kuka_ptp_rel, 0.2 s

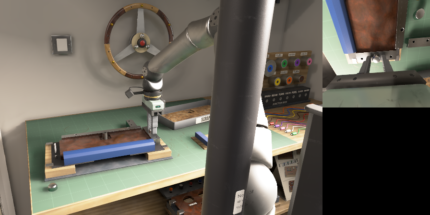R joints 31 34 36 97 -23 57 -73, 571 -44 923, 0 0 -100, 100 -8 0, 32. Torso joints 467. Base. Camera -287 352 1333, 84 -43 -32, -44 -90 2

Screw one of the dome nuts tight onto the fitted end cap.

PTP_REL {A1 3.64, A2 1.51, A3 5.44, A4 0.22, A5 -4.19, A6 0.76, A7 -22.40}
